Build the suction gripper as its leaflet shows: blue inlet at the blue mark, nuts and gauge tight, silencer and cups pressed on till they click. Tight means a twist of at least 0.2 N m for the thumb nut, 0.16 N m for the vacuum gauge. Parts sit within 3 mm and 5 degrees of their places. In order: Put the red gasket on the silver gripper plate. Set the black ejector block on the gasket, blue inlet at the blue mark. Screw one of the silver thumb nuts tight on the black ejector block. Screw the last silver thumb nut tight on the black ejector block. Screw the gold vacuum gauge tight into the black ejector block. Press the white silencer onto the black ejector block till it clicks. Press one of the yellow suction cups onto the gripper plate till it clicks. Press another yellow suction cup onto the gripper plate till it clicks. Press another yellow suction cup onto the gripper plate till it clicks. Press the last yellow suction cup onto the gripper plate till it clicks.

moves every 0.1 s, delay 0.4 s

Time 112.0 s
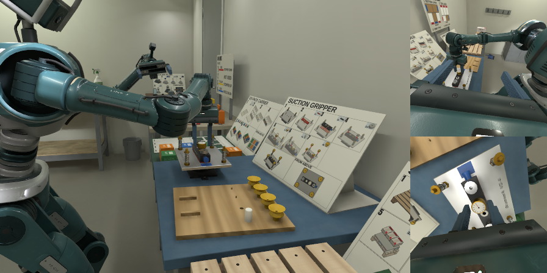C514 R497562482501600501400501495039e479523411 L449503527530522407405514472110e376540574

R500500499500440500500
R500500500500439500500
R500500500500439500500
R500500500500440500500
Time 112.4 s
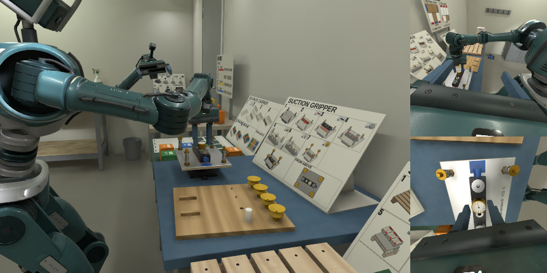C514 R497562482501600500419501442039e479521410 L449503527530522407405514472110e376540574

R500500500500440500500
R500500500500439500500
R500500500500439500500
R500500500500440500500
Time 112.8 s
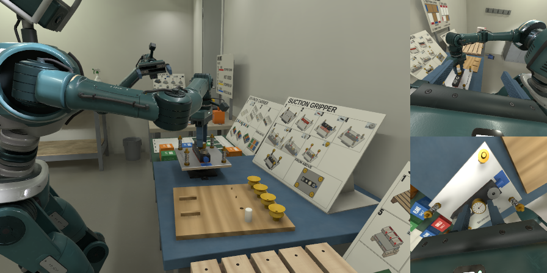C514 R497562482501600500494500400039e480519410 L449503527530522407405514472110e376540574

R500500500500440500500
R500500500500440500500
R500500500500440501500
R500500500500439501500
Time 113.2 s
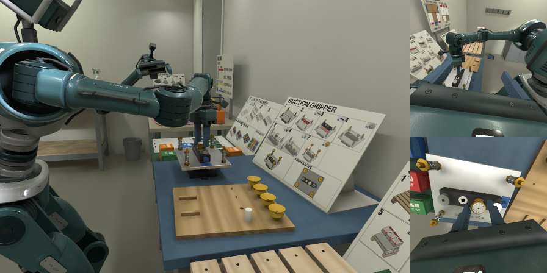C514 R497562482501600500574499433039e480517409 L449503527530522407405514472110e376540574

R500500501500439500500
R500500500500440500500
R500500500500440500500
R500500500500440500500
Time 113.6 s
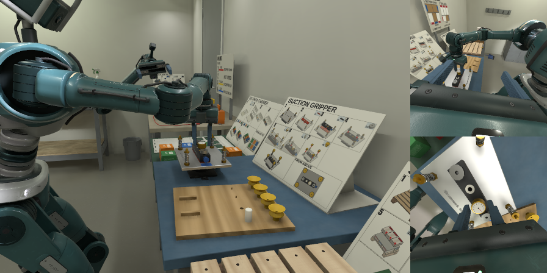C514 R497562482501600500599499516039e480515409 L449503527530522407405514472110e376540574

R500500500500439500500
R500500500500439501500
R500500500500440501500
R500500500500440500500
